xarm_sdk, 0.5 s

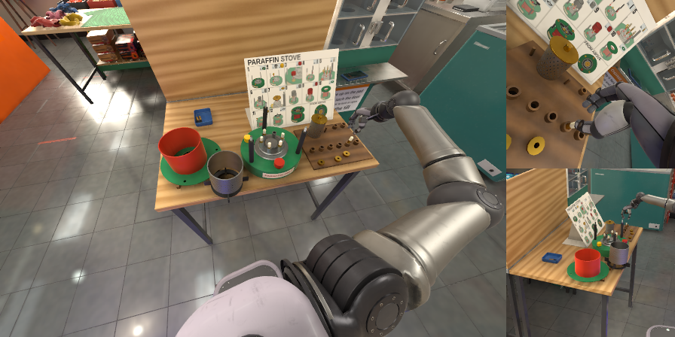R 442 -591 100, 0 0 -100, 95 -32 0, 22, tips 12 22 104, 20 56 105, 5 57 105, -8 34 55. Base. Head -22 55. Camera 117 -30 561, 53 -21 -82, -38 -93 0
arm.set_servo_cartesian([441.9, -591.1, 100.4, -180.0, -0.3, 71.2])
arm.set_gripper_position(235)
arm.move_thumb(12.4, 21.7, 104.4)
arm.move_index(19.7, 56.5, 105.5)
arm.move_middle(5.0, 56.7, 105.4)
arm.move_ring(-8.3, 33.9, 55.3)
base.move(0.0, 0.0, 0.0)
head.move(-22.1, 55.1)

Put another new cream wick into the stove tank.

arm.set_servo_cartesian([438.8, -612.0, 90.6, -179.9, 0.2, 70.7])
arm.set_gripper_position(240)
arm.move_thumb(12.2, 21.6, 104.4)
arm.move_middle(4.9, 56.8, 105.4)
arm.move_ring(-8.2, 33.9, 55.3)
base.move(0.0, 0.1, 0.0)
head.move(-22.0, 55.1)
